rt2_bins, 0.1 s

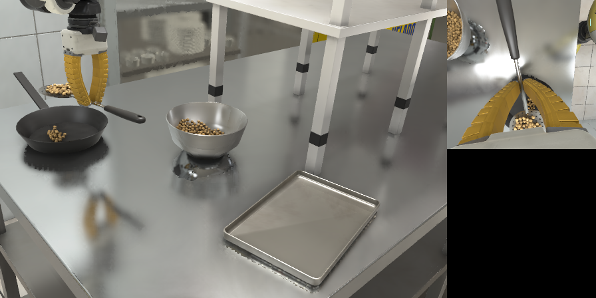R 524 261 128, -6 -11 -99, -99 -16 7, 7. Camera 96 -648 544, 61 64 -47, 75 -66 6

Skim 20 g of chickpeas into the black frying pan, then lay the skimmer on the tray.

0 129 128 125 127 120 128 240
